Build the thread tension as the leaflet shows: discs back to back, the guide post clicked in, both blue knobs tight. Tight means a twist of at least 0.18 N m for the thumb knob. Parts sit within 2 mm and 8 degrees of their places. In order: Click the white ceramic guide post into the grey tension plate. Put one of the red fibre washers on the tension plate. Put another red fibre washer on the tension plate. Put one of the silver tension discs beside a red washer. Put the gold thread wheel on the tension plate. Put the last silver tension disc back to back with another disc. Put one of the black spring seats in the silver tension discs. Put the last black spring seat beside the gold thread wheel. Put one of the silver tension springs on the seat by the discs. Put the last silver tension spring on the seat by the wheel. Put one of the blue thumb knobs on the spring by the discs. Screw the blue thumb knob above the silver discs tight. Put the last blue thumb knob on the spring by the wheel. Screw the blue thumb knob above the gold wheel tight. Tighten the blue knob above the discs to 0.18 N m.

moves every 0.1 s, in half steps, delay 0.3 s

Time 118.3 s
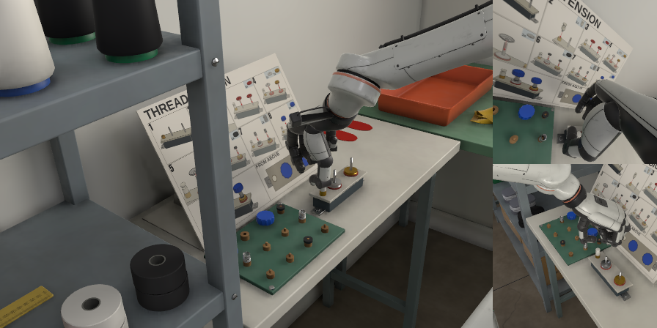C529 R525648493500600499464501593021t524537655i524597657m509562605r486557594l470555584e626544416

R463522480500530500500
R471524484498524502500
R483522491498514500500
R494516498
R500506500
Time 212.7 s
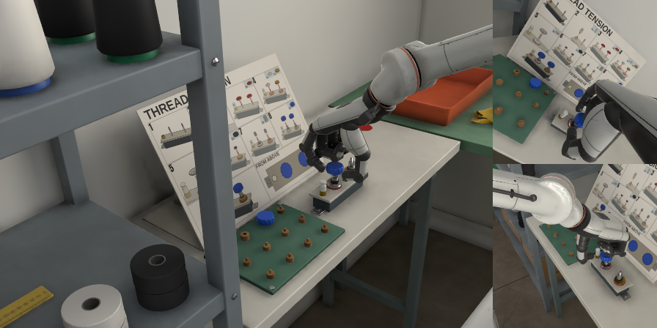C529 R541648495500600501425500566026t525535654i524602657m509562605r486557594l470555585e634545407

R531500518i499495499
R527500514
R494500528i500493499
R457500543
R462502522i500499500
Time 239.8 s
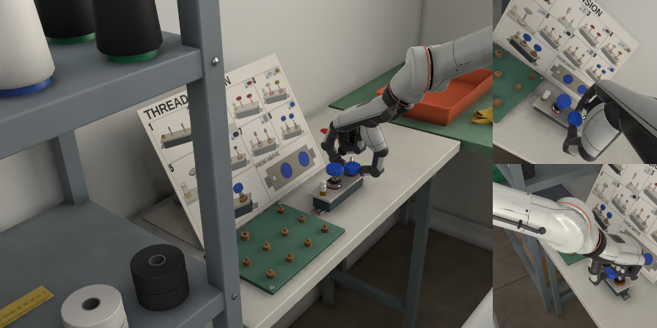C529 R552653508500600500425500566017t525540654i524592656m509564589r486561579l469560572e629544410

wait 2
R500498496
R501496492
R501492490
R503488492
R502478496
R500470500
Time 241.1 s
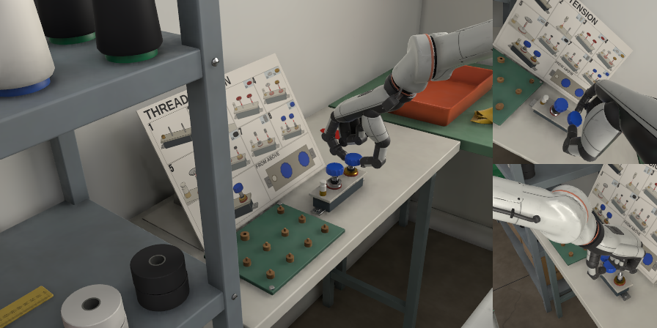C529 R553646507500600500425500566017t525540654i524592656m509564589r486561579l469560572e632545407

R499500520
R501500510
hold
hold
hold
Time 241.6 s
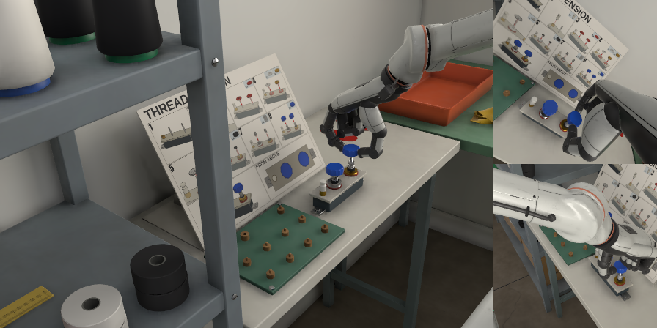C529 R552644514500600500424501566017t525540654i524592656m509564589r486561579l469560572e628544412

R502504500
R502506500
R500506500
R500504500
R500504498
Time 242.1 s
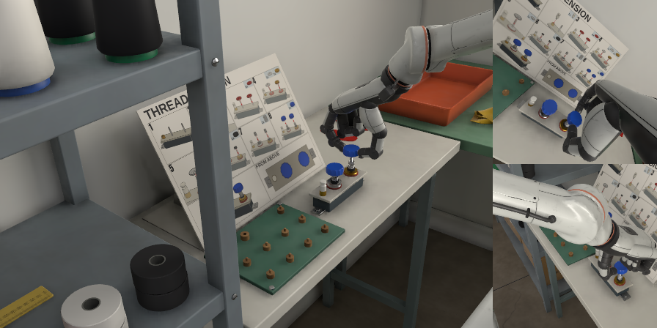C529 R553645514500600500425500566017t525540654i524592656m509564589r486561579l469560572e628544412

R502504498
R502506500
R500508500
R500508500
hold
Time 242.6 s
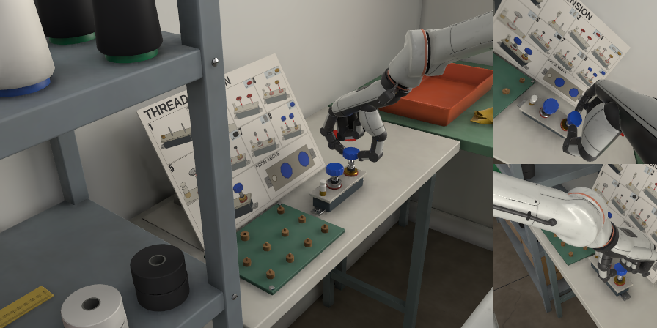C529 R553647514500600500425500566017t525540654i524592656m509564589r486561579l469560572e628544412

hold
Rt500507498i501493498
Rt500503499i500497499
Rt500499500i500501500
Rt500499500
Rt500498500i500502500
Rt500498500i500502500
Rt500495501i500505500m500500501r500500501l500500501
Rt499496500i499505500m500499508r500499502l500499502
Rm500497510r500497509l501497507
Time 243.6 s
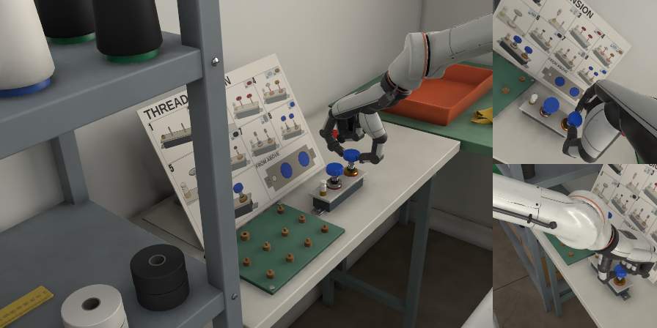C529 R553648514500600500425500566020t524537654i524594656m509564589r486561579l469560572e628544413

Rm500498511r500498505l501498505
R502498498m499500508r500496506l501498507
R504496476m499501506r500497505l501499506
R507494452
R506494470m500500502r500500503
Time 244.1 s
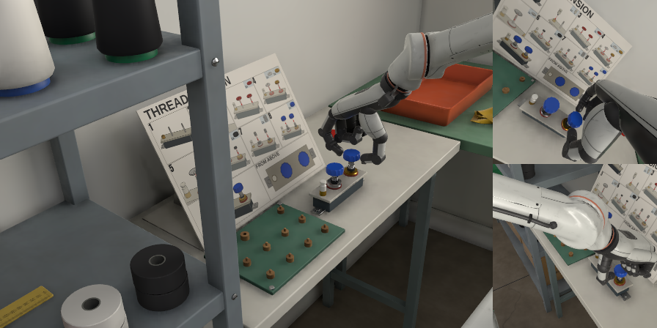C529 R553648514500600500425500566026t523533654i523600656m509561600r486558586l469557578e628544413

R504498506r500501502l500500501
R510500525i501493499
R520498527i501494499r500501502
R529498518i501494499
R531500512i501493498
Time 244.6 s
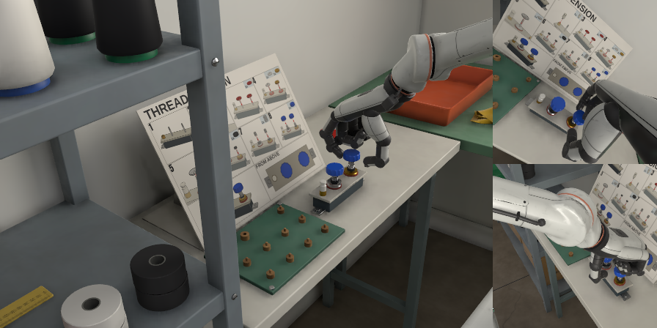C529 R553647510501600500424500566029t523532654i523604657m508562605r486556592l470556584e630544409

R500500524
R461500542i501492497
R456500529i500497499
R480500493i499502501
R488496473i499504501
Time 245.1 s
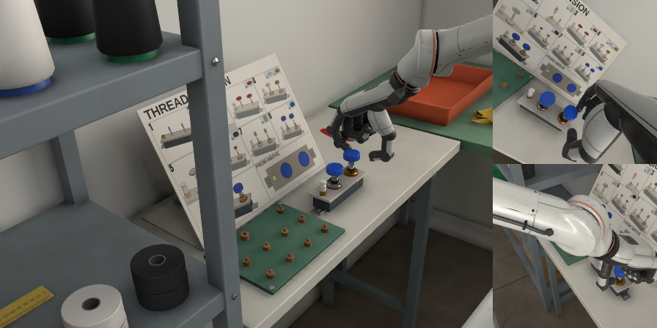C529 R556647517500600500425500566026t523532654i524597656m509562605r486557594l469556584e628544412

R480498471t503503500
R473500480t504503500
R471498490
R499498478t502505499
R541500459t500506499
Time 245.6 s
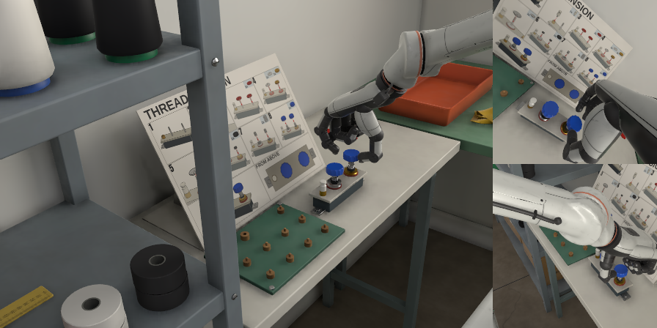C529 R550647514500600500424500565029t522530655i523600656m509562605r486557594l469556584e627544415

R546500471t499502499
R522498505t499499500
R514502527t499498500
R522502530i500495499
R529500522
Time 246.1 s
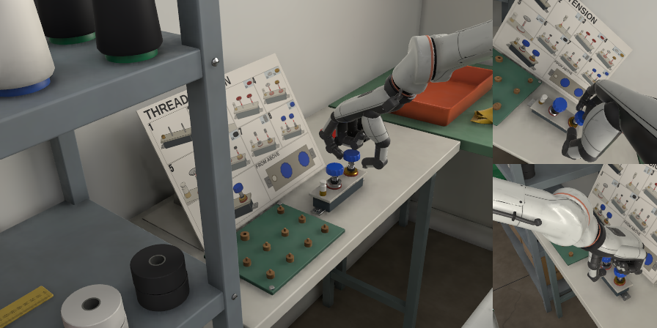C529 R553647508500600501425499566027t525535654i523604657m509562605r486557594l469556584e631544408

R529500512i501494499
R500500524i501493499
R461500542
R458500527i500498500
R480500493i500502500
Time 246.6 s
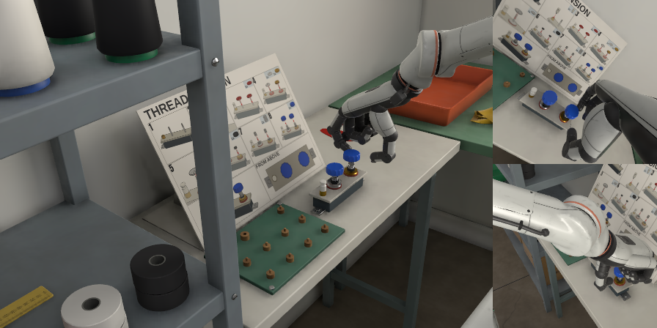C529 R558647514500600500424500566028t524533654i523603657m509562605r486557594l469556584e629544410

R488498473
R480500473t503503500i500502500
R473500480
R469500488t503504499
R500500476t502505499
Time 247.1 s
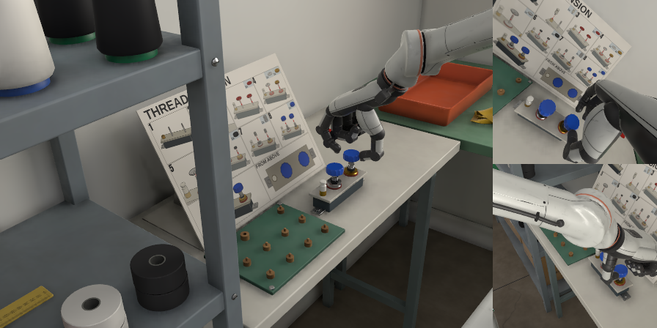C529 R551647516500600500424500565029t521530655i524599656m509562605r486557594l469556584e626544415

R541500459t500506498
R544498473t500502499
R522498507t499499500
R514500527t499498501
R522500528i499496499
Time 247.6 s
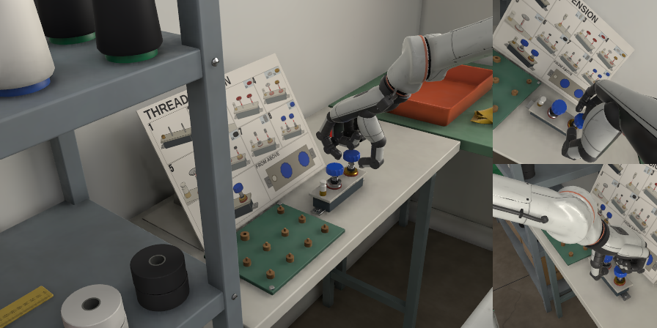C529 R551648509500600500425500566025t525534654i524600656m509562605r486557594l469556584e630544410

R529500520
R531502512i500494499
R500500524
R461500544i501494499
R458500527i500498499
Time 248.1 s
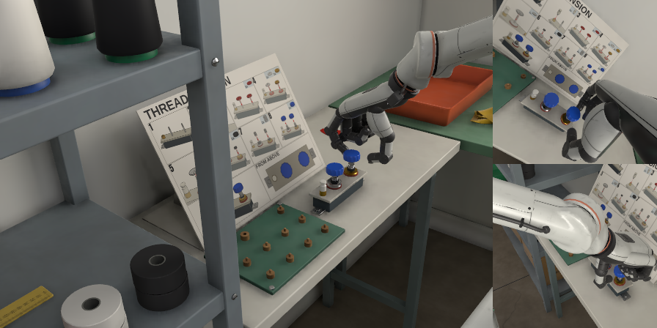C529 R557647514500600500424500566028t524533655i523604657m509562605r486557594l469556584e629544410

R478500493i500501500
R488498473i500502500
R482498471t503503499
R473500478
R471500488t504505498
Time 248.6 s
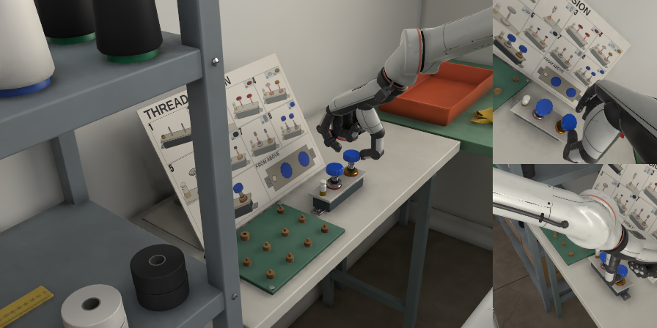C529 R552647518501600499424501565028t521530655i524598656m509562605r486557594l469556584e626544417

R500498476
R539498458t500506498
R546498473t499502500
R522500507t499499501
R514502527t499498501
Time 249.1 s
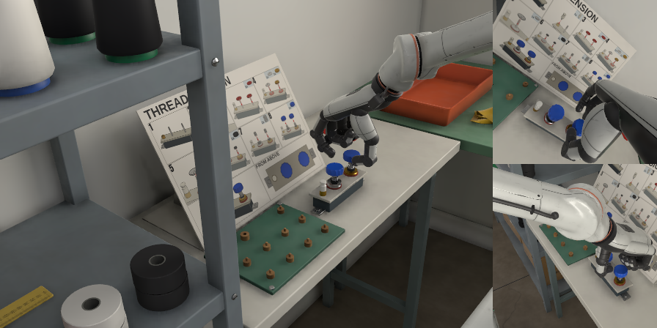C529 R549648511501600500425500566026t525534654i524600656m509562605r486557594l469556584e628544413

R522502528
R529500520t499499500i499496499
R531500512i499495499
R500500524i500494499
R461500542i500494499
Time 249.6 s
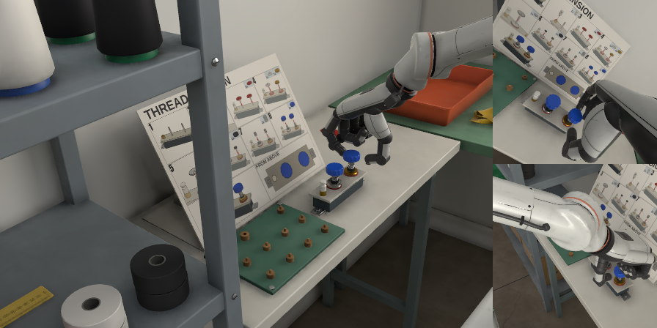C529 R555647513500600500424500565028t524533655i523603657m509562605r486557594l469556584e629544410

R458502527i500498500
R478500495i500501500
R488496473i500502500
R482500471t504502500
R473500478t504503499
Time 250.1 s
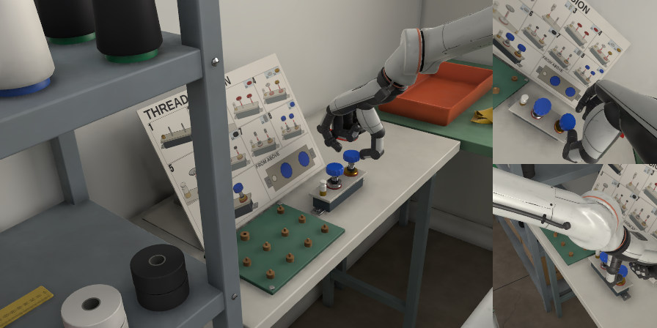C529 R552648519501600499424501565028t521531655i524598656m509562605r486557594l469556584e625544417

R469500490t504504499
R496500500t502505499
R534500504t500506499
R540498503t498505499
Rt497503499
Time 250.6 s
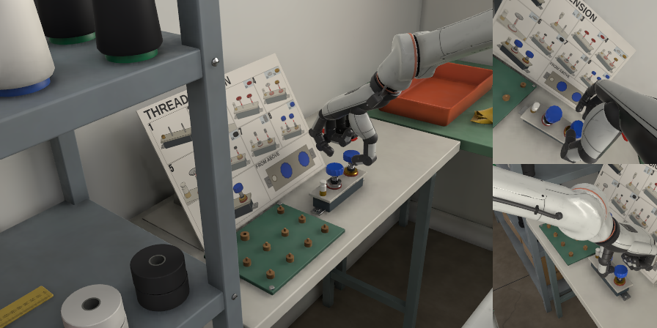C529 R547648513500600500425500566030t525530655i524600656m509562605r486557594l469556584e627544415

R504500500t498499500
hold
R502500498t500498501
R505500478
R509500454500498500500t500499500
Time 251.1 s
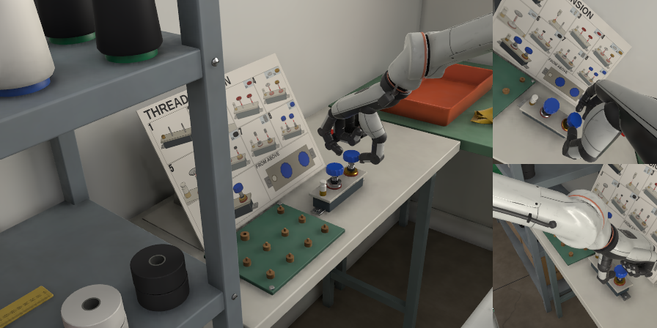C529 R552648514500600500425500566025t524535654i524600656m509562605r486557594l469556584e628544413

R508498470
R506500504500496500500
R512502525i500494499
R520500527498496500500i500494499
R529500520i500494499
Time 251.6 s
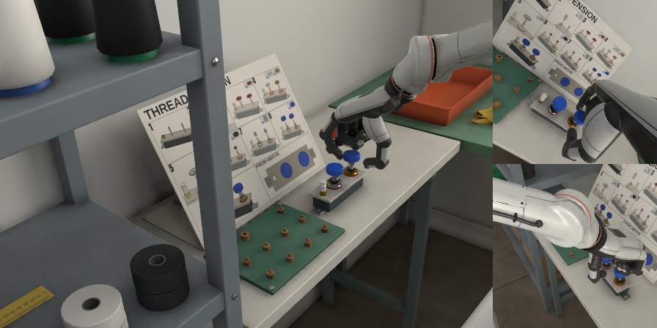C529 R553647509500600501424500565029t524533654i523605657m509562605r486557594l469556584e631544408

R531500514500498500500i501493498
R498500524500498500500i501493498
R457500541500496500500i501492498
R454500525i500497499
R478500493502498500500i500502501
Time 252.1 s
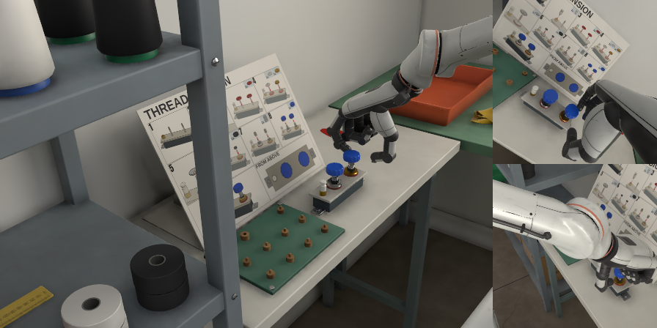C529 R558648514500600500422500562028t524533654i523603657m509562605r486557594l469556584e628544411

R490498471502498502500i500504501
R484500469500498502500i499503501
R473498478500498502500t504503500
R471500486500498500500
R504500476500496500500t502505499
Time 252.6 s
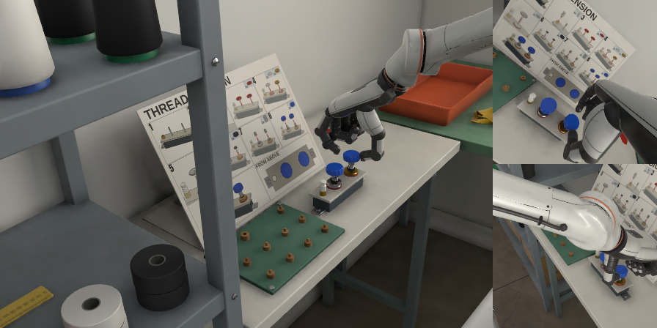C529 R551648516500600500420501560028t521531655i524599656m509562605r486557594l469556584e626544417

R545500461t500506498
R550500475500498502500t499502499
R521500509500496500500t499499500
R512502529t499498501
R518500531498498500500i500495499
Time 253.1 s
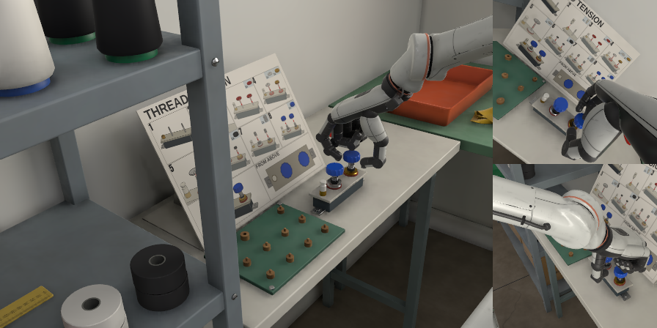C529 R551648509500600500418500558025t525534654i523600656m509562605r486557594l469556584e629544411

R526500524498498500500
R531500518500498500500i501494499
R496502524500498500500
R453502537500498500500i501493498
R453500521500496500500i500498499
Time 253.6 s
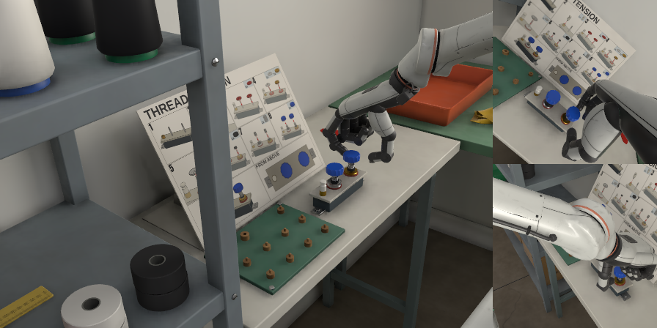C529 R557648514500600500416500555028t524533655i523604657m509562605r486557594l469556584e627544413

R483498489i500502500
R494496470502498502500
R486500469502498500500t502503499
R477500476500498500500t503504499
R473498480500498500500
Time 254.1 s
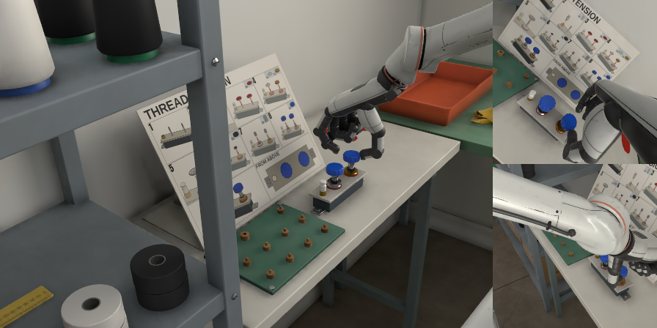C529 R551648517500600499415500552028t521530655i524599656m509562605r486557594l469556584e624544420

R506498476500496500500t502506498
R548500465
R549500481500498502500t499502499
R519498511500496500500t499499501
R510500531498496498500t499498501
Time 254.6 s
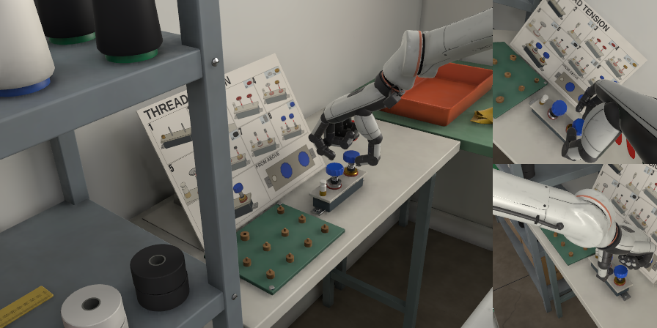C529 R550648510501600500413500549025t525534654i524600656m509562605r486557594l469556584e626544416

R516500533i499496499
R524500526500498500500
R527500520i500494499
R494500524500498500500
R452500531500496500500i500494499
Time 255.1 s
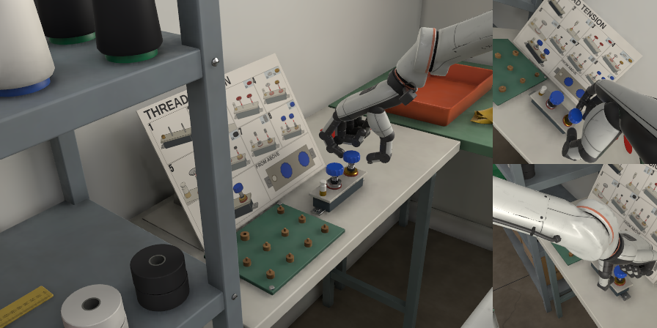C529 R555648514500600500412500547028t524533655i523604657m509562605r486557594l469556584e626544415

R453500517500496500500i500499500
R483500487i500501500
R494498470502498502500i500502500
R488498465502496502500
R480500473t503503499
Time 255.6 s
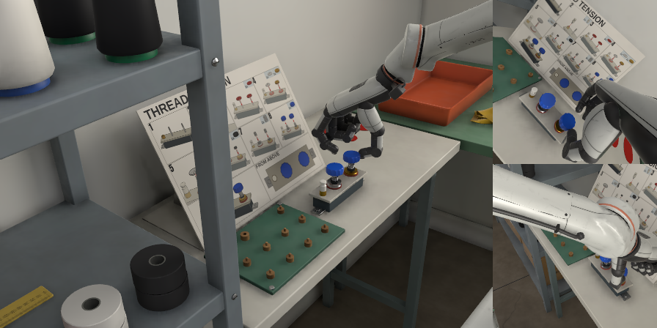C529 R551648519501600499410501544028t522531655i524598656m509562605r486557594l469556584e623544423

R475500480500498500500t503504499
R506500474t503506498
R548498469500498500500
R551498485500496500500t500502499
R519500513498496500500t499499500
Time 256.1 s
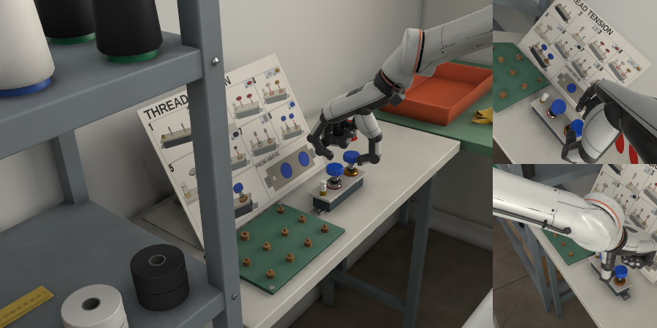C529 R548648512500600500409500542030t524529656i524600656m509562605r486557594l469556584e625544419

R506502532t499498501
R514500537498498498500
R522500528500498500500i499496499
R527500520502498500500
R502500504500498500500i500494499
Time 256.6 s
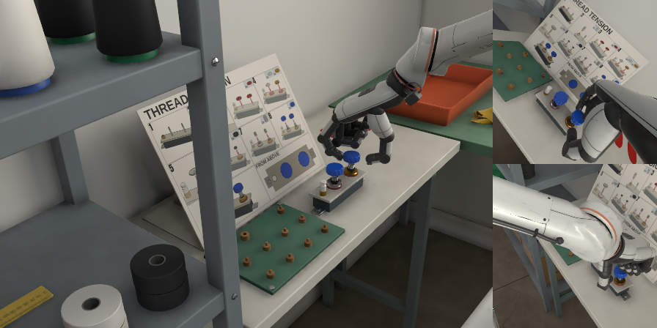C529 R554648512500600500408500539028t524533654i524603657m509562605r486557594l469556584e626544416

R469500490500496500500i500493499
R465500488
Ri500497499
R498498498i500501500
Ri500502500
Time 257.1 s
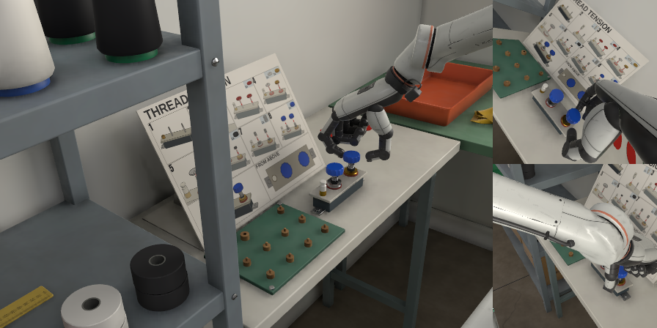C529 R553648515500600500407500536026t524533655i524598656m509562605r486557594l469556584e624544420

Rt500504500i500499501
Rt500507500i500495501
Ri500495500
Ri501494500
Rt500498500i501494500
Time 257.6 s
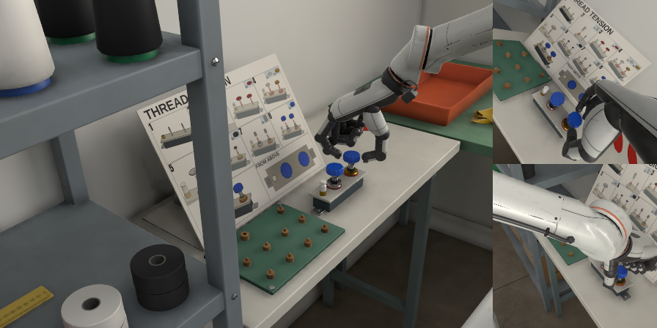C529 R552648514500600500407500536024t524535655i524598657m509562605r486557594l469556584e624544420

Rt500500499i500498499
Rt501507497i501492496m500500497r500501497l501500498
Rt501515495i502487493m500500495r500500496l501501496
Rt502516494i503485492r500500496
Rt502517494i503483493m500500495r500500496l501501496
Rm500500496r500500496l501501497
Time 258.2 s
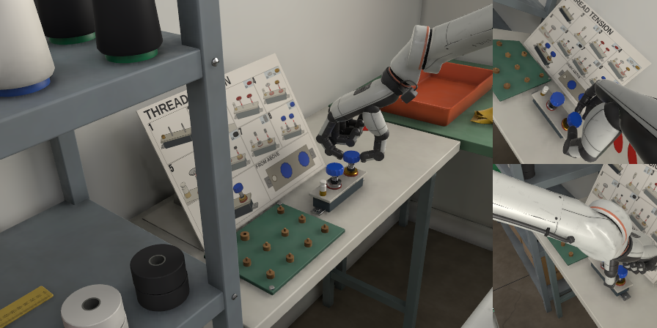C529 R552648514500600500407500536019t524537655i524593657m509562605r486557594l469556584e624544420

Rm500500496r500500496l500501497
Rm500500496r499501496l500501497
Rm501500496r499501496l500501497
R502498498500512500500m501500496r500501496l500501497
R502498498500528500500m500501496r500501497l500501497
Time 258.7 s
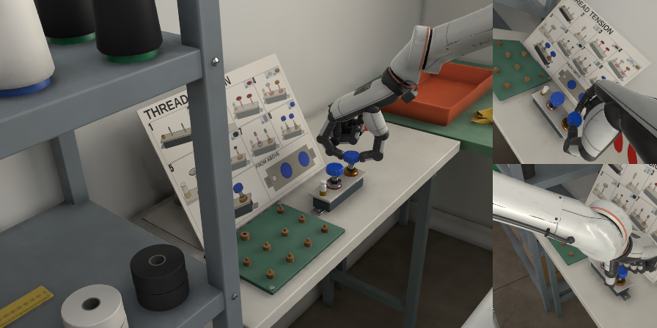C529 R552648514500600500407500536015t524540654i524592656m509562597r486557586l470558578e624544420

R500498498500538500500
R502498498500540500500m500502498r499502498l500500498
R502498498502538500500
R502498498502536500500
R502498498502536500500m500500499r500502499
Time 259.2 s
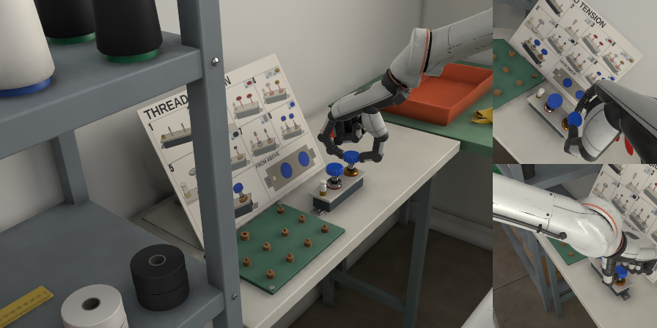C529 R552648514500600499415500552016t522540654i525592656m509563590r486558581l469559573e626544416

R502498500502536500500
R502496500502536500500
R502498498500536500500
R500498498500536500500
R500498498500538498500t507516494
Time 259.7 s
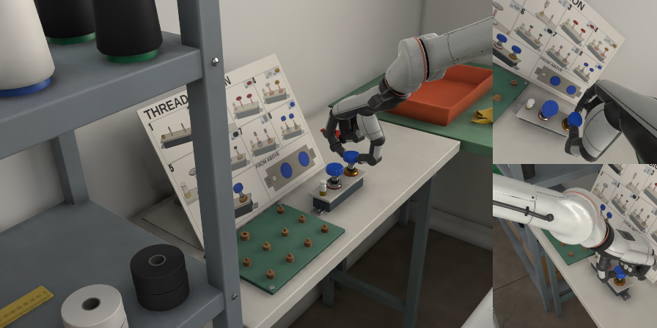C529 R553648514500600499437500578016t521540654i525592656m509564589r486561579l469559572e629544411

R500498496500540498500
R498496496502540498500
R498496498502534498500
R498498498500524500500
R498498498500518498500t509516494i502485493
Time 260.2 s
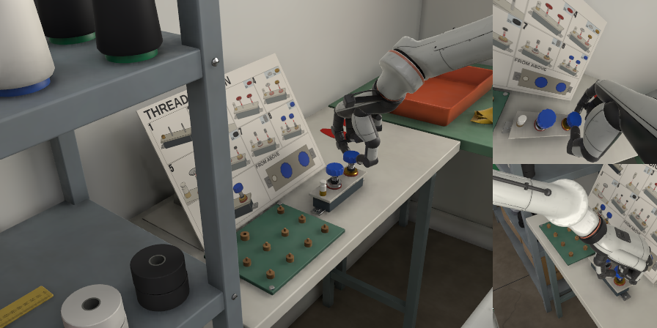C529 R553648514499600499467501594016t518540654i525591656m509564589r486561579l469559572e630544411

R498498498500516498500
R496498498500516498500
R500500500500500500500
Rt511516494
hold
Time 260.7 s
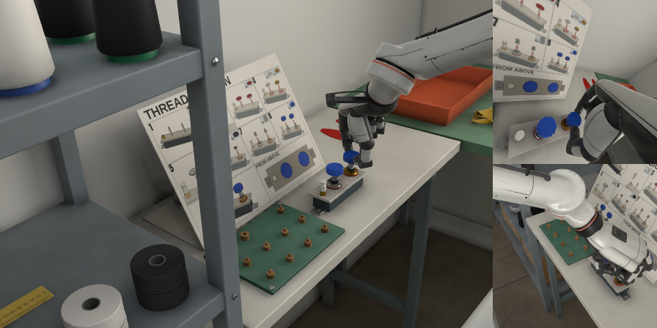C529 R554648514499600500488500599016t519540654i525591656m509564589r486561579l469559572e629544413

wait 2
R494498498t508515495i502487495
R494496498t504507498i501494498
Rt500499500i500499500
R496494498t500499500i500501500
R496494498t501498499i500501499
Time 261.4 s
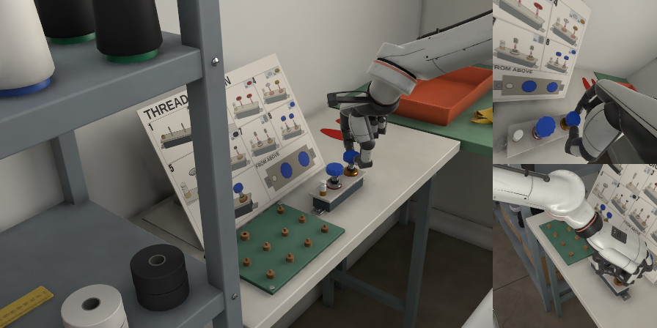C529 R554648514499600500487499599016t521540654i525591656m509564589r486561579l469559572e630544412

R498492500t501498500i500501499
R500488500t500496501i500503499
R502484500t500492503i499509501m500498507r500498506l501498505
R502476498t502495501i499508501m500499508r500498505l500498504
R502466500500498500500m499501510r500497509l501497508
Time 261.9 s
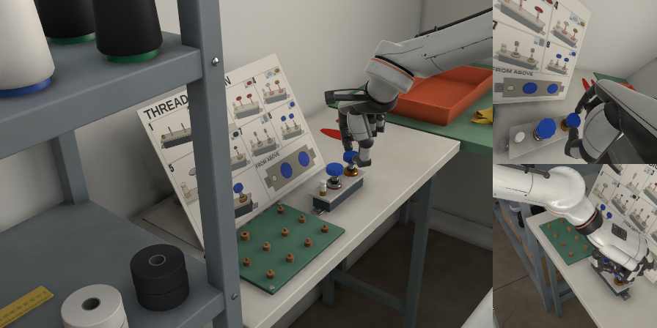C529 R553647514499600501487499599020t521537654i524593656m509564589r486561579l469559572e630544412

R502450498500492500500m499500509r500499506l501499504
R506438496500486500500m500499507r500500505
R509428493500478498500m500499505r500500503l501500502
R513424491498470498500r500500503l500500502
R515428489498466500500l500500502
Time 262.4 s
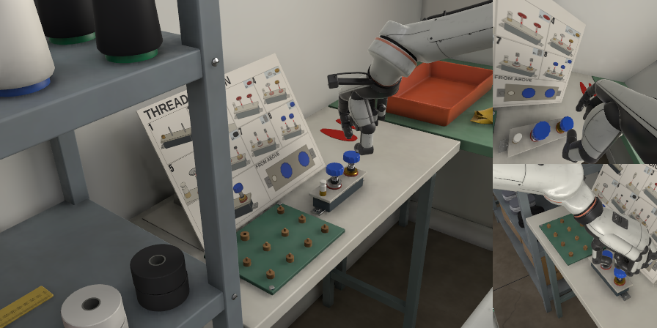C529 R553637513499600501484499599030t523531656i523602657m508562602r486558589l469556580e632544409

R517438487498470500500r500499502l500500503
R515454489498478500500r500499502
R511468493498486500500
R506484496498492500500
R502494498
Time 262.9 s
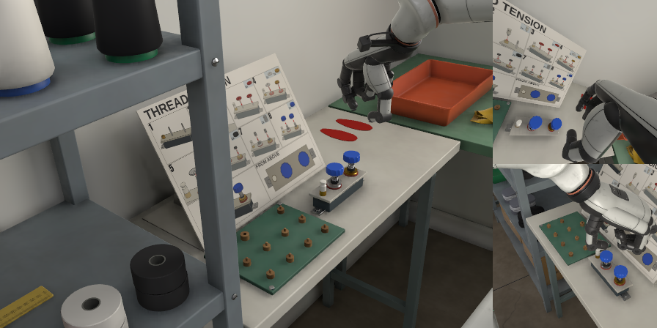C529 R557619511500600501458499591030t523531656i523602657m509562605r486557593l469556583e638546401

hold
hold
R494512498498494498500t501505499i500495500
R486524495494488496500
R478536493490484493500
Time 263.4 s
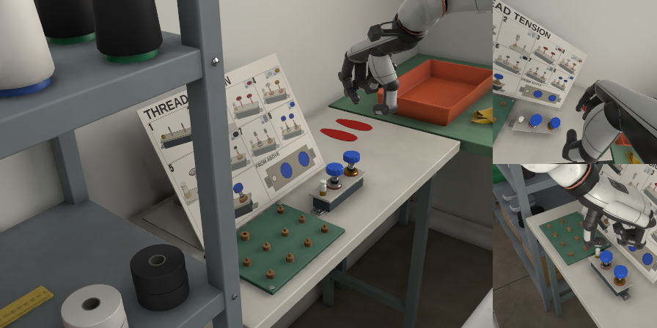C529 R558616510500600500453500588030t523531656i523602657m509562605r486557594l469556584e638546399

R475544490489480491500t501503500i501495500
R473556488487476489500t501505500i501495500
R473566488485472489500
R475572490485470489500
R480570493485474489500t500500499i500497499r500500499
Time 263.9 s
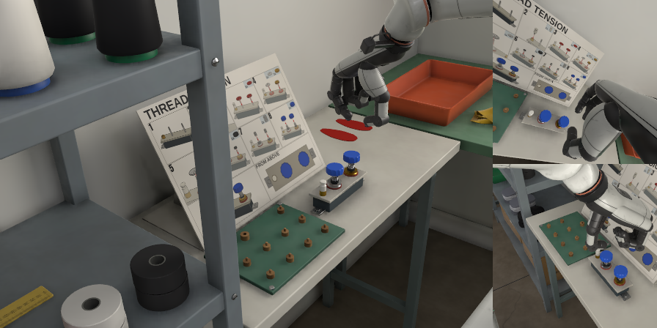C529 R553624507507600493441510580021t524536655i524595657m509562605r486557594l469556584e634545404

R488568495490484493500t500499500i500499500r499500500
R496560498i500498499
R500550498t500501500i500501500
R502540498
R502528500500500502500r501500500
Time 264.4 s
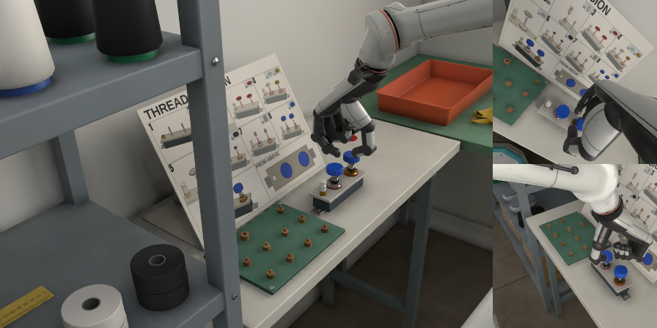C529 R548643505520597484427525564016t524539655i525592657m509562605r486557594l469556584e624544418

R502518500
R502510500
Rm500501503
Rm500501504
hold
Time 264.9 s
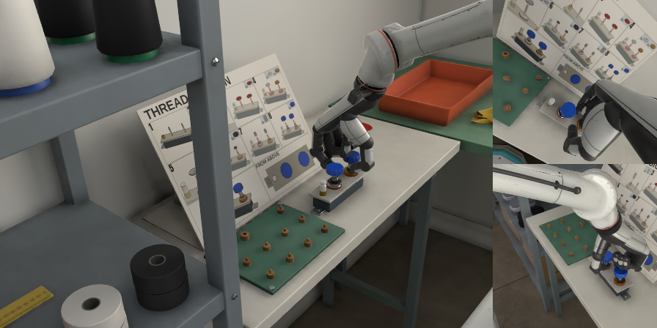C529 R548651505519597484427524564015t524540654i525593656m509561603r486557594l469556584e622544421

R504506498m500501505
R502502498
R500500496m500501505
R503500492
R505502486
R509504483
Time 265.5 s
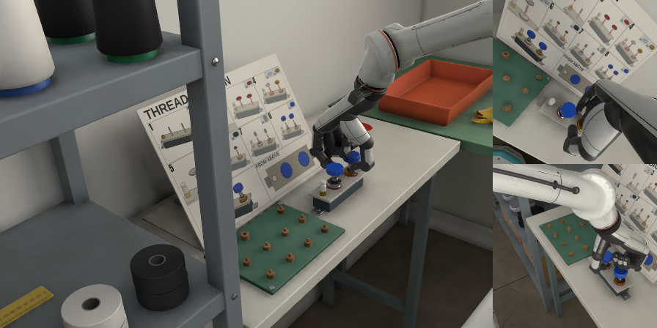C529 R548651505518597485427524564015t524540654i525593656m509561605r486557594l469556584e623544420

R511506485
R509504491
Rm499500499
hold
Ri500499500r499499499
